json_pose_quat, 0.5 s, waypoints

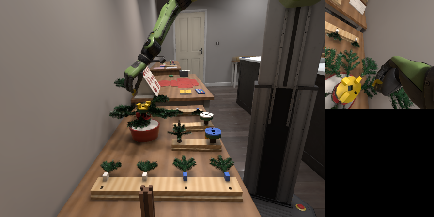R 266 -666 980, -10 -29 -95, 95 -31 0, 9, tips 15 33 124, 24 57 126, 7 57 126, -10 43 56. Base. Camera 975 -154 1170, -85 -42 -32, -43 90 -5
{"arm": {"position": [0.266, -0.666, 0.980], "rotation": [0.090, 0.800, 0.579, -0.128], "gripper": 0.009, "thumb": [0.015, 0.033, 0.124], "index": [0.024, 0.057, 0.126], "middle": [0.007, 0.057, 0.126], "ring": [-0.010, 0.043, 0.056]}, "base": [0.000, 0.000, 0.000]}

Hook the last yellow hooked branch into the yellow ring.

{"arm": {"position": [0.266, -0.666, 0.958], "gripper": 0.000, "thumb": [0.017, 0.052, 0.117], "index": [0.022, 0.047, 0.121], "middle": [0.006, 0.048, 0.121], "ring": [-0.010, 0.042, 0.056]}}
